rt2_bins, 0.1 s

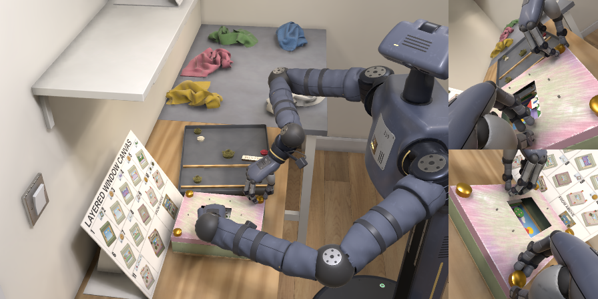R 443 -64 84, 1 1 -100, 96 27 1, 19, tips 15 29 124, 24 64 125, 6 63 125, -10 43 56, -22 41 51. L 578 72 85, -2 -26 -96, 9 96 -26, 3, tips 15 -38 124, 24 -56 125, 6 -56 125, -10 -40 67, -22 -39 60. Base. Camera 624 1170 1165, -5 -81 -59, -100 7 -2

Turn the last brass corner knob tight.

0 128 128 128 129 129 133 197 128 127 128 128 130 128 128 130 128 128 128 128 128 128 128 128 128 128 128 128 128 198 128 128 128 128 128 128 128 128 128 128 128 128 128 128 128 128 128 128
